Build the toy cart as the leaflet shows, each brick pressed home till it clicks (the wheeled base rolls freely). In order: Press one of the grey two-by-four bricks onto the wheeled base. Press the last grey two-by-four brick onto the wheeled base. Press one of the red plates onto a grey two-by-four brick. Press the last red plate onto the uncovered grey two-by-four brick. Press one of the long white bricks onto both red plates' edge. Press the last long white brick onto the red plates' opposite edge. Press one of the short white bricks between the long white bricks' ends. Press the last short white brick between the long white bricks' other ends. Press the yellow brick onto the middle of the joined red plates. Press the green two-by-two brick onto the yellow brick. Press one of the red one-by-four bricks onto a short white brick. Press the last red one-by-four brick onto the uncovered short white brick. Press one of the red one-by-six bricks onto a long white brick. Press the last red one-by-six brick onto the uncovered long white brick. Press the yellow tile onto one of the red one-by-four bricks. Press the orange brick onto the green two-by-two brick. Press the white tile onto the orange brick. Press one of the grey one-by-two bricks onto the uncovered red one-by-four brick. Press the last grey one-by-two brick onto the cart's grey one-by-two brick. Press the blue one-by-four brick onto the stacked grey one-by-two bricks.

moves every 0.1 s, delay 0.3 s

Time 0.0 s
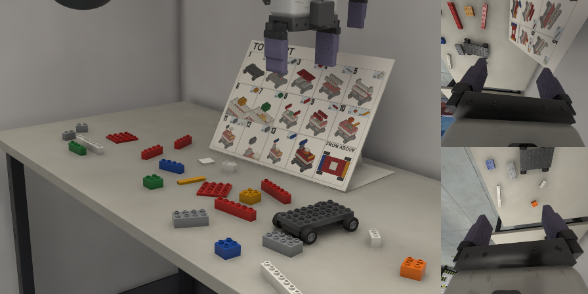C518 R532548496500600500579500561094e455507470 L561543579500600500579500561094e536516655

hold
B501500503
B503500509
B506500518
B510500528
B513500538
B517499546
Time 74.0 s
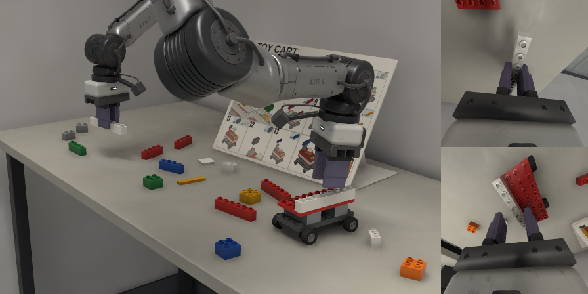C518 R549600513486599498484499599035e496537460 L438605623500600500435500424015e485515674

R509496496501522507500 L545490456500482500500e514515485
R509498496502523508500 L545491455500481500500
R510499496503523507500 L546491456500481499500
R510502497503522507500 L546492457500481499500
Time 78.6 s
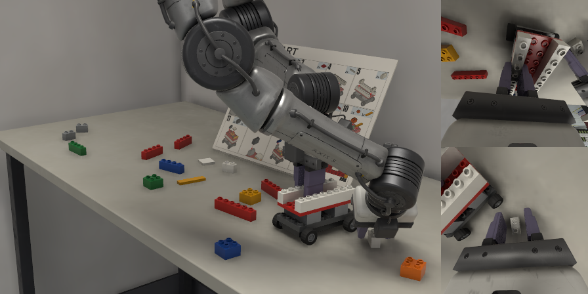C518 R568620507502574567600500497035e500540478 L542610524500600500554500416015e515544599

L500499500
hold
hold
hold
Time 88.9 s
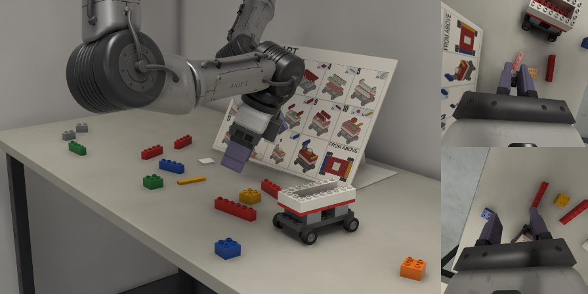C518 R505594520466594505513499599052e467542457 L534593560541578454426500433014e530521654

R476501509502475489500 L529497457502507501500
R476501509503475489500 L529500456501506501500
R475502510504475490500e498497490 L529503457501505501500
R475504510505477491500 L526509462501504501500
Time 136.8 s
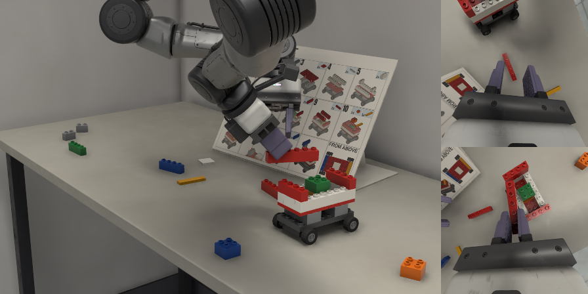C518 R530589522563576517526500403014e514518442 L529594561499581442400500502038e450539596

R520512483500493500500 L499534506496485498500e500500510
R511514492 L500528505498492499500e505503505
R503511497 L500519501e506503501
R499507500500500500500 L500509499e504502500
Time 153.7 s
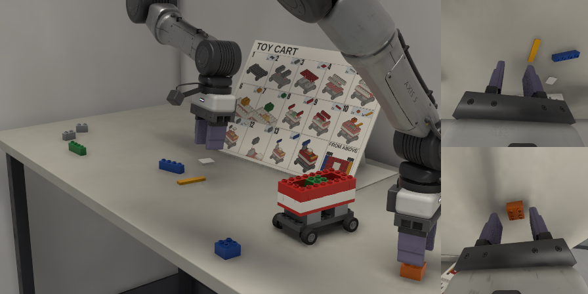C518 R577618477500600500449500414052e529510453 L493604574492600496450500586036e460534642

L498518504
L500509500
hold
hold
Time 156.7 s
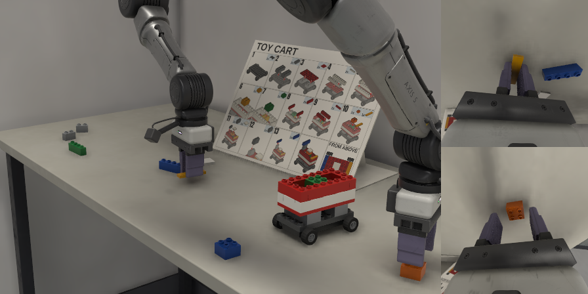C518 R577618477500600500449500414052e530510453 L486619581500600500453500588015e456532644

L542472466500530500500
L544477465500530500500
L546480465500530501500e556516474
L546483465500530501500e558512472
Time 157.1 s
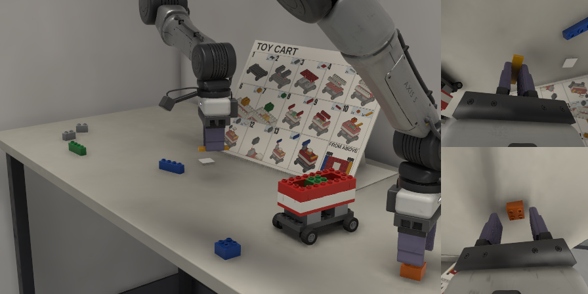C518 R577618477500600500449500414052e530510453 L500602570500600500488500599015e469536643

L546485465500529500500e557507470
L546488465500529500500
L547491464500529500500
L548494463500529500500
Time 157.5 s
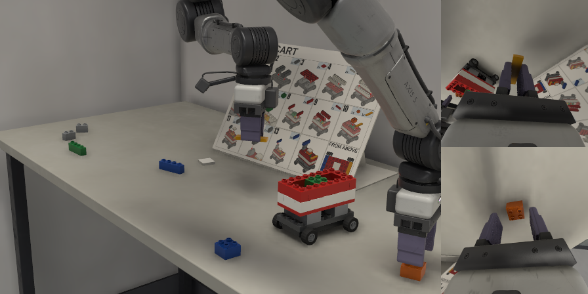C518 R577618477500600500449500414052e530510453 L522593553500600500538500592015e499544628

L548497462500527500500
L544504466499521500500
L536513472499512500500
L523518482500505500500
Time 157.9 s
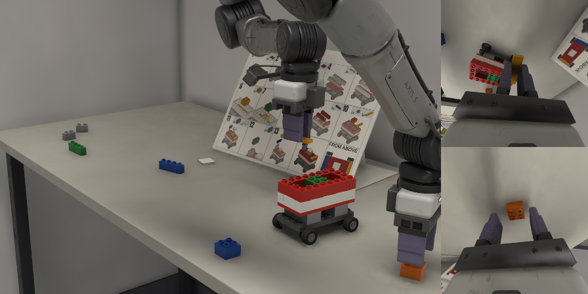C518 R577618477500600500449500414052e530510453 L540589539500600501570499571015e516543617

L509518492
L501513499
L499506501
hold
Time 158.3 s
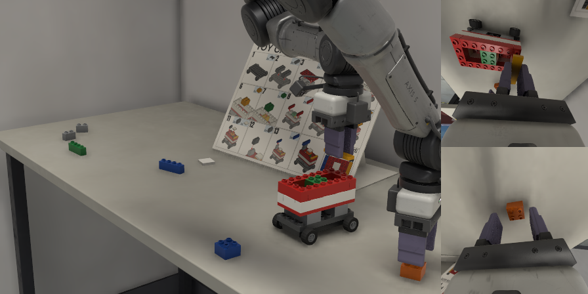C518 R577618477500600500449500414052e530510453 L556594527499600501584500555015e528539603

hold
hold
L500503500
L501507500
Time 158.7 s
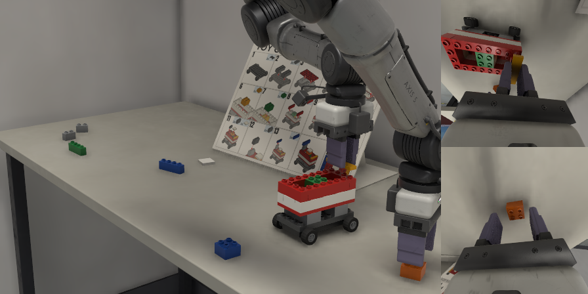C518 R577618477500600500449500414052e530510453 L556597527500600501584500555015e528540602

L500508500
L500506500
L500505500
L500504500
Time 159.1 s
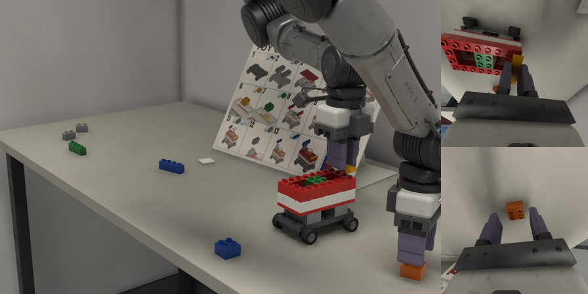C518 R577618477500600500449500414052e530510453 L556599527500600501584500555015e528540602

L500503500
L500503500
L500502500
L500501500
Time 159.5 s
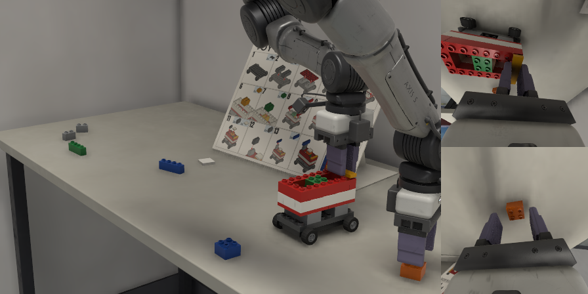C518 R577618477500600500449500414052e530510453 L556601527500600501584500555015e527540601

hold
hold
hold
hold
L500500500500500500523
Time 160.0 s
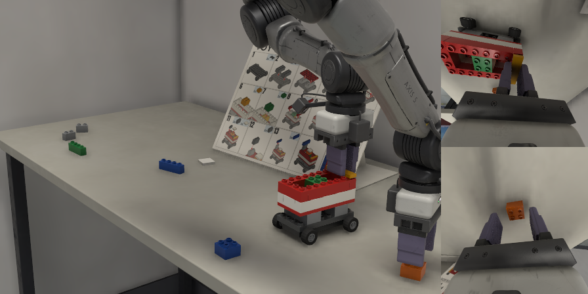C518 R577618477500600500449500414052e530510453 L556601526500600501584500555015e527540601

hold
hold
hold
hold
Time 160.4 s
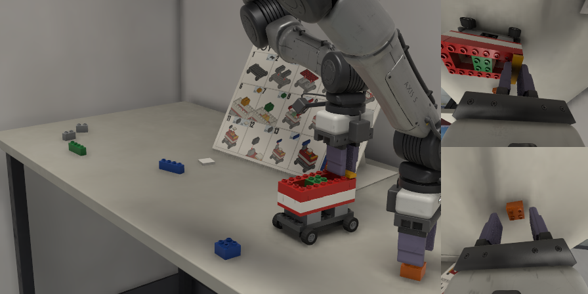C518 R577618477500600500449500414052e530510453 L556601526500600501584500555015e527540601

hold
R499502499 L500498500
R499505499 L500494500
R498507499 L497492499501500499500
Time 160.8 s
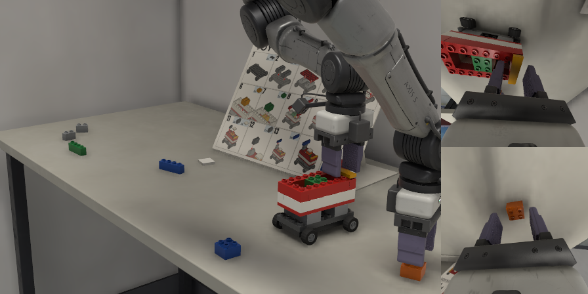C518 R577618477500600500449500414052e530510453 L556601526500600501584500555038e527540601

R499507500 L492495498502500497500
R499506500 L487499496503500495500
R500506500 L486501495503500494500
R500505500 L490503496502500495500
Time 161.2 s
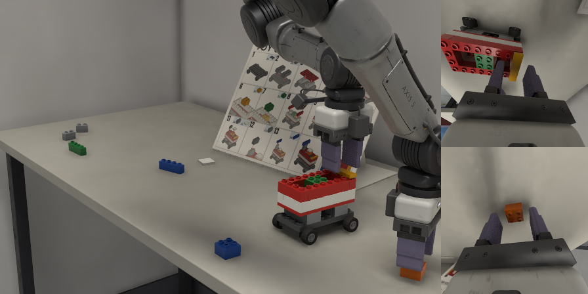C518 R577620476500600500449500414052e529512454 L555598526502600502584497555038e527540601

R500505500 L495504498
R500505500 L498506500
R500504500 L500508500
R500503500 L500507500499500503500
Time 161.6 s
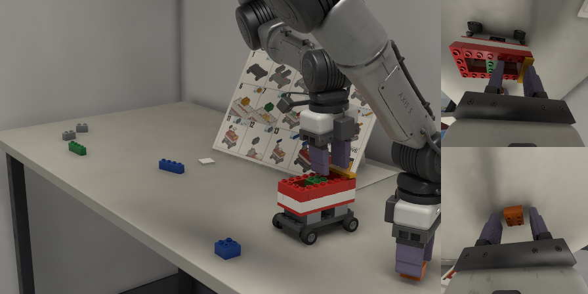C518 R577622476500600500449500414052e528513456 L551599525508600505583490555038e524541600

R500503500 L501507500497500505500
L501507500496500505500
R500500499500501500500
L499503499
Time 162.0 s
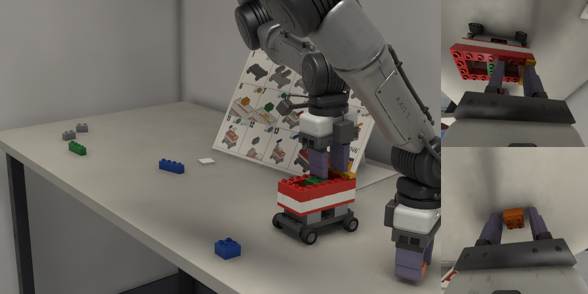C518 R577624476500600500449500414052e528515458 L550600525505600504583493555038e524541599

L499499499500500499500
L500496500501500499500
hold
hold
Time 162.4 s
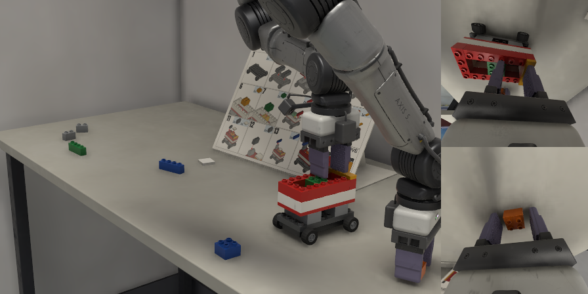C518 R577624476500600500449500414052e527515458 L550600525503600502583496555038e524541600

hold
R500500500500500500460 L500500500500500500514
R500500500500500500460 L500500500
R500500500500500500460
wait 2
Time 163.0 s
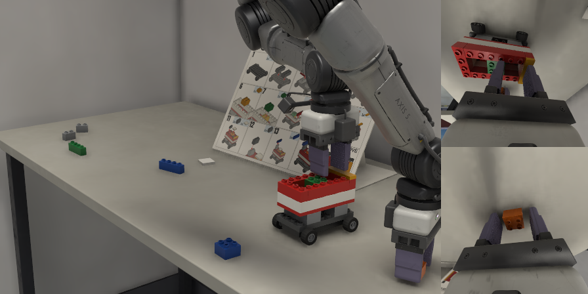C518 R577624476500600500449500414052e528515458 L551600525504600503583495555038e524541600

R500501500500500500460
R500501500500500500463
hold
R500499501 L500499501
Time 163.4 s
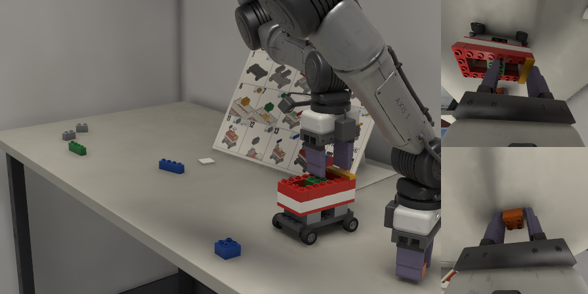C518 R577624476500600500449500414032e528515458 L551600525504600503583495555052e524541600

R500494501e505492494 L498492503
R499486501 L494485509
R497474504500503500500 L484483525500501500500
R492465511500506501500 L473485542500502500500e489500549
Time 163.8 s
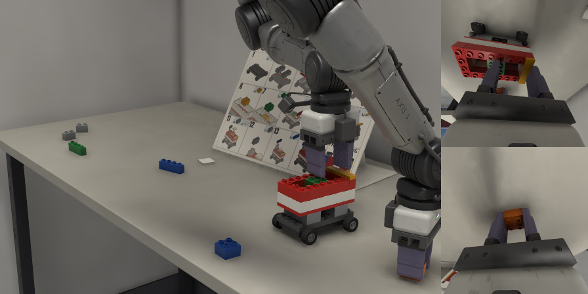C518 R577624476500600500449500414030e528514457 L550599525504600503583495555052e524541601

R486464519500508501500 L466491554500503501500
R481466525500510500500 L464497558499503501500
R478470528500511500500 L463502558499503501500
R476473531501511501500 L462504558500504501500
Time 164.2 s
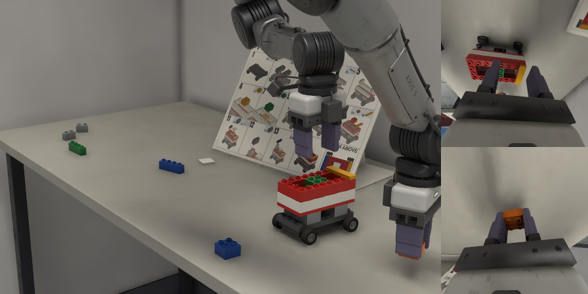C518 R574612479500600500444500417030e531502447 L542592538504600502584495553052e520541619

R475477534501510501500 L463506557500504501500
R474481534500510500500e504495502 L464508556500503501500
R474484534500511500500 L464511556500503501500
R474486535500511501500 L465513556500503501500
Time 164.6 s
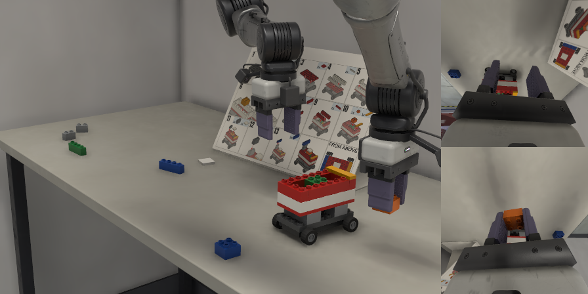C518 R565599492500600500431500427030e532497442 L526592563503600501587497549052e509535645

R472489536500510501500 L465516555500503501500
R473493536500509500500 L465519555500503501500
R477502530500506500500 L466524553500503501500
R483510522 L469528549500503501500
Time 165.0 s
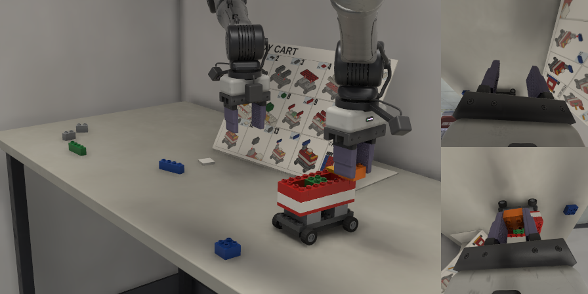C518 R553592507500600500421500439030e533498445 L511597587502600501589498545052e500523666

R491512511 L476532537
R498510503 L484533525
R501506498 L491528512
L497518504e501507495
